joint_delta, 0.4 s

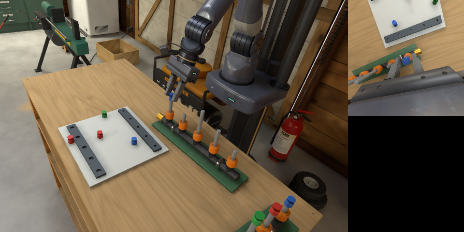R joints -10 24 106 -9 31 -160, 488 61 148, 34 -2 -94, -4 -100 1, 32. Torso joints 520. Base. Camera 928 588 577, -53 -60 -60, -79 60 10

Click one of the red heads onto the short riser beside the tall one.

R500481491504527505500 B500500500
